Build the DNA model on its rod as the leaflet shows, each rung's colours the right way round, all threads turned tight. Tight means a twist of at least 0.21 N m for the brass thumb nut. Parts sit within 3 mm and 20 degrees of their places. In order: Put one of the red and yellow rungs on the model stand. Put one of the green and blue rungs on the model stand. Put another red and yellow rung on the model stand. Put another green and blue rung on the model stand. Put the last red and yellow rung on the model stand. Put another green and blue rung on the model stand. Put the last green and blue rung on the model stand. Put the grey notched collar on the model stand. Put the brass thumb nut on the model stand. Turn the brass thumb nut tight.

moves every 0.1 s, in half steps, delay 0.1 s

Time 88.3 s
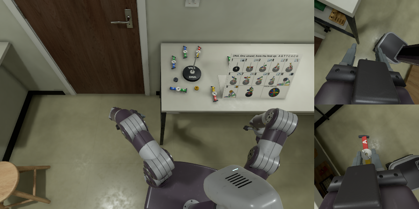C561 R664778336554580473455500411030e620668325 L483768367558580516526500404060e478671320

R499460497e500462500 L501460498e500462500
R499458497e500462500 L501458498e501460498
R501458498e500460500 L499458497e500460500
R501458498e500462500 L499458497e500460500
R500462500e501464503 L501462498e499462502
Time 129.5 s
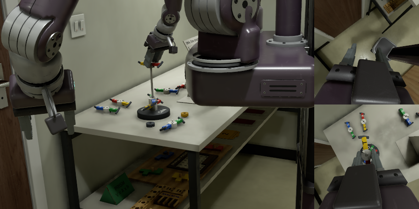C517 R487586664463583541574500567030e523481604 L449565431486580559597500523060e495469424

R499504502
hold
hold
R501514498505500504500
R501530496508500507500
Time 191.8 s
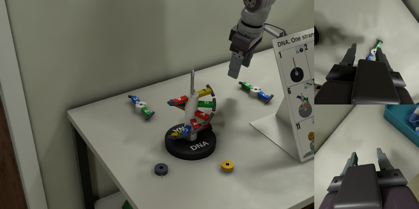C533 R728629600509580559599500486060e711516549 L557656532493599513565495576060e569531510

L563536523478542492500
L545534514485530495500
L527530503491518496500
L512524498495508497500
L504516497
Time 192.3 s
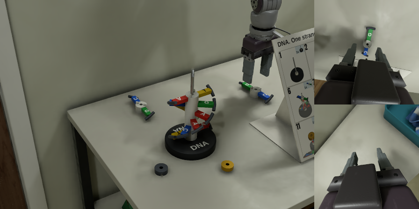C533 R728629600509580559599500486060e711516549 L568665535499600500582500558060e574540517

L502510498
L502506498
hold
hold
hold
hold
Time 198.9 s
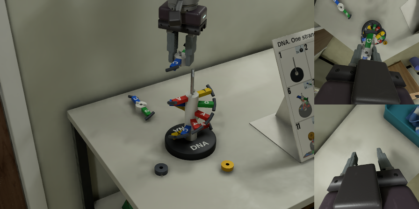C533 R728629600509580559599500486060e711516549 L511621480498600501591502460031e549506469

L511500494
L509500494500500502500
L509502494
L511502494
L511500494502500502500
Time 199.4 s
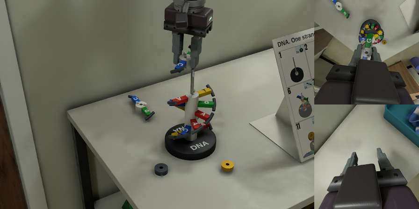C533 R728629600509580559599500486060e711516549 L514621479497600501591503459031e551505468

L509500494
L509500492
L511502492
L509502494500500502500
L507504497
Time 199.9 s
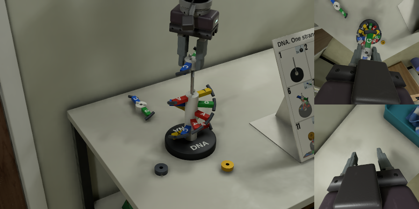C533 R728629600509580559599500486060e711516549 L516622478496600502591505460031e552504467

L506508497
L502510498
L500510498
L500510498
L500510498
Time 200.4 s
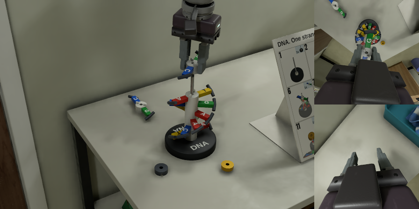C533 R728629600509580559599500486060e711516549 L517624478496600502591505459031e552505468

L500510498
L502510498
L502510498
L502512498
L502512498
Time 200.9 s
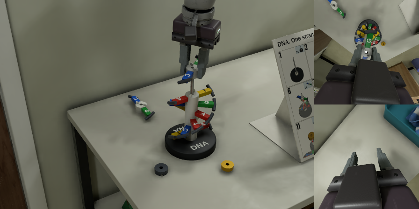C533 R728629600509580559599500486060e711516549 L517628478495600502591505459031e550508468

L502510498
L502510498
L502510498
L502508498
hold
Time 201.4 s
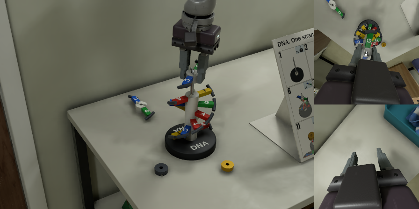C533 R728629600509580559599500486060e711516549 L517630478495600502591505459031e548510469

hold
L502500498
L502514498497500494500
L500528498496500491500
L500536498
L500534498500500498500
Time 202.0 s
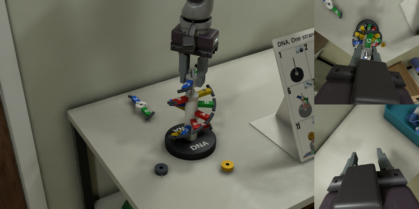C533 R728629600509580559599500486060e711516549 L517635478500600500591500459031e544514470

L500526498
L500516498
L500508498
hold
hold
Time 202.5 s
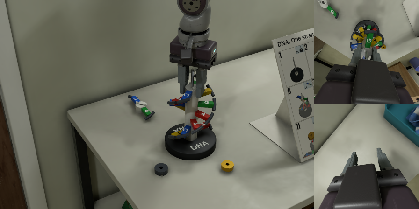C533 R728629600509580559599500486060e711516549 L517640478500600500591500459031e542518470

hold
L500500498
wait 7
L500500498500500500519
hold
hold
hold
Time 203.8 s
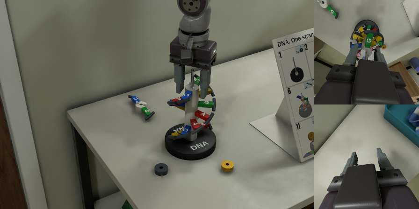C533 R728629600509580559599500486060e711516549 L517640477500600500591500459050e542518470

L500494500
L500478500
L500462498500500500510
L498448500500498500500
L491446506500494500500
L475460521500488498500
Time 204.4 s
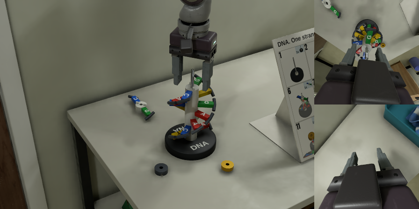C533 R728629600509580559599500486060e711516549 L517633478500600500592500460060e545512470

L459482532500480498500
L458502536502478498500
L458514536502478500500
L451524542500476502500
L446536549501474504500
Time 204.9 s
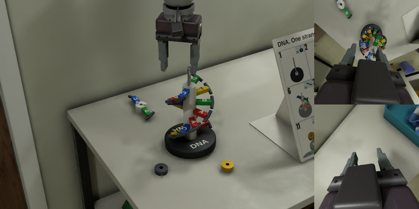C533 R728629600508580560599500486060e711516550 L508627485502600499597498478062e542514474

L446552551505476505500
L489506504500500498500
L500510488500508500500
hold
L500500500
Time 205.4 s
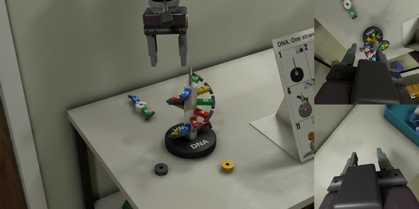C533 R727629600509580559599499486060e710516549 L502628490506600495599493486060e540516477

hold
L506494499
L490496514500490500500
L474498533500480498500
L460516556500468500500
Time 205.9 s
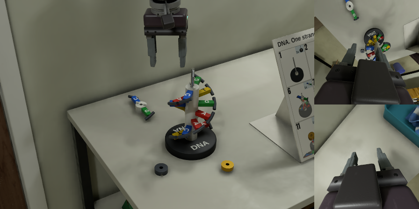C533 R728629600509580559599500486060e711516549 L502627492504600497599495491060e539517478

L449536575500456502500
L449564577503452504500
L456586569503454506500
L462598560503460507500
L469598551504464509500
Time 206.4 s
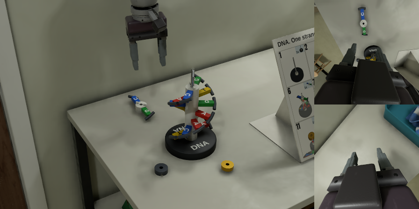C533 R728629600509580559599500486060e711516549 L490640509504600498597497526060e532534487

L480586536503474507500
L490568520503484506500
L494546509503492504500
L499530504503496504500
L500518500
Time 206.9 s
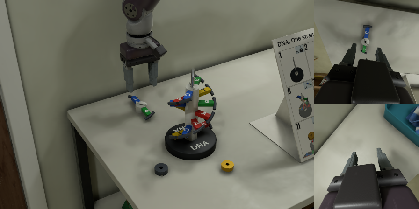C533 R728629600509580559599500486060e711516549 L485661518500600500589500546060e529556493

L502512498
L502506498
hold
hold
hold
hold
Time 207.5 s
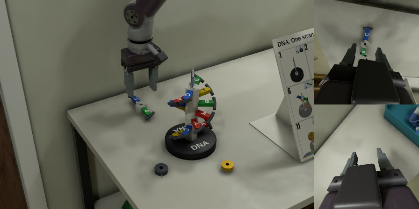C533 R728629600509580559599500486060e711516549 L485663518499600501589501546060e529557493

L499520494500498498500
L496540489497498496500
L498552490
L499550494
L499540496
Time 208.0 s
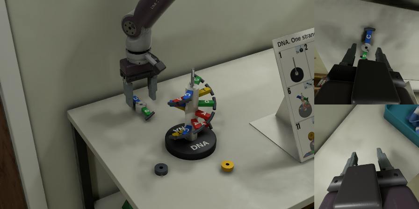C533 R727629600509580559599500486060e711516549 L485673516501600500588500547060e528568492

L500526498
L500510498
L502502498
hold
hold
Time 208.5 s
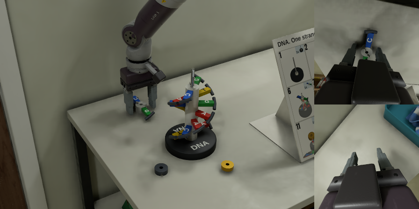C533 R728629600509580559599500486060e711516549 L485677516500600500588500547060e529572492

hold
L502498498500500500460
L502498498500500500460
L500498500500500500460
L500498500500500500490
L500490498500500500490
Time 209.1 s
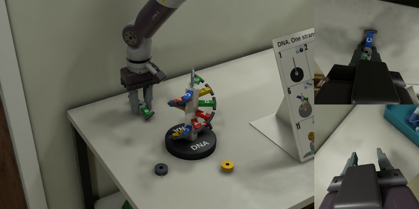C533 R728629600509580559599500486060e711516549 L485677516500600500588500547031e529572492

L499474496500500500490
L498448488500502500500
L498424476498504498500
L498412458498508498500
L498404437496512499500
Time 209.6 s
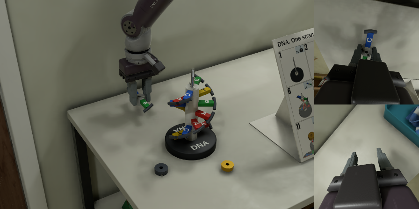C533 R728629600509580559599500486060e711516549 L484665513500600499589500545031e528556490

L500404425496514499500
L501404418496516499500
L505406418496516499500
L509406419498518500500
L524410422500516502500
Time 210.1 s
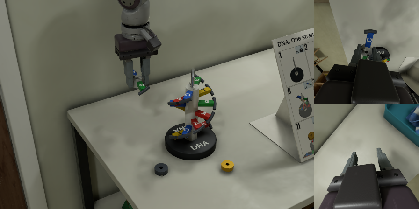C533 R728629600509580559599500486060e711516549 L484640493499600497595502532031e530529478

L546414428500514502500
L562424440502510500500
L571436454501508496500
L567454467
L555470478501502496500
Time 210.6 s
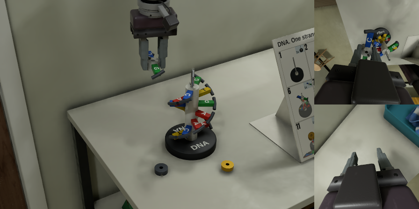C533 R728629600509580559599500486060e711516549 L498620478498600499598503522031e544509468

L540486486501500496500
L527500491
L517506493
L509508494500500498500
L504506497
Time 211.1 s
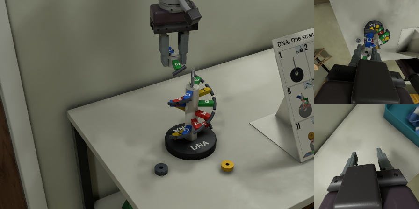C533 R728629600509580559599500486060e711516549 L506619475500600500598500522031e547506466

hold
hold
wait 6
L502500500
L506500501
L510500500500498502500
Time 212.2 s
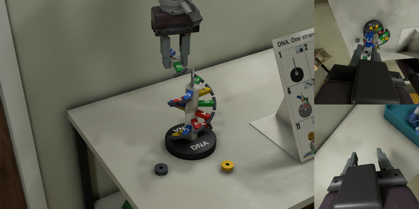C533 R728629600509580559599500486060e711516549 L507620476500600499598500522031e547506467

L512500500
L512502500
L513502502500498502500
L511500502
L510500500
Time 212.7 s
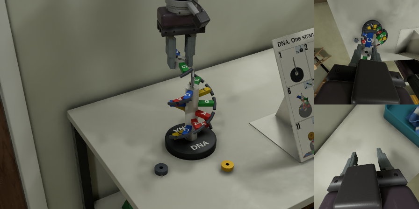C533 R728629600509580559599500486060e711516549 L510620476498600500597502524031e549505467

L510500500500498500500
L510500500498496502500
L512500500
L513502502
L511502502500498502500
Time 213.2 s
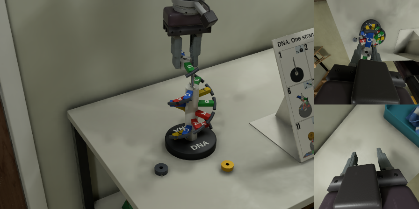C533 R728629600509580559599500486060e711516549 L513621477497600499597503525031e550504468

L510500500
L512500500
L512502500500498500500
L510502500
L510502500500498502500
